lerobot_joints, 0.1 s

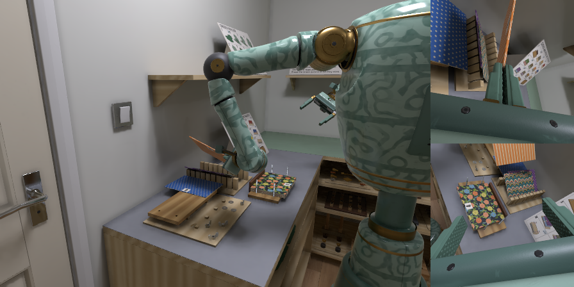R joints 74 -5 -84 37 -70 85 -153, 469 151 330, -39 77 -50, 56 63 54, 110. L joints -10 86 -88 113 -27 -118 70, 160 529 211, 88 40 -24, 43 -49 75, 3. Torso joints 517. Base. Camera -780 484 507, 96 9 -25, 10 -100 0
{"right_j1.pos": 73.7, "right_j2.pos": -5.5, "right_j3.pos": -83.6, "right_j4.pos": 37.2, "right_j5.pos": -70.2, "right_j6.pos": 84.6, "right_j7.pos": -152.6, "right_grip.pos": 100, "left_j1.pos": -9.7, "left_j2.pos": 85.8, "left_j3.pos": -88.3, "left_j4.pos": 113.0, "left_j5.pos": -26.9, "left_j6.pos": -117.5, "left_j7.pos": 69.6, "left_grip.pos": 3, "t1.pos": 517.3, "forward.pos": 0.0, "left.pos": 0.0, "turn_left.pos": 0.0}

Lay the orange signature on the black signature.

{"right_j1.pos": 73.7, "right_j2.pos": -5.4, "right_j3.pos": -83.6, "right_j4.pos": 37.3, "right_j5.pos": -70.2, "right_j6.pos": 84.5, "right_j7.pos": -152.5, "right_grip.pos": 100, "left_j1.pos": -9.0, "left_j2.pos": 83.8, "left_j3.pos": -88.1, "left_j4.pos": 117.1, "left_j5.pos": -26.3, "left_j6.pos": -125.6, "left_j7.pos": 46.5, "left_grip.pos": 0, "t1.pos": 517.3, "forward.pos": 0.1, "left.pos": 0.1, "turn_left.pos": 0.0}
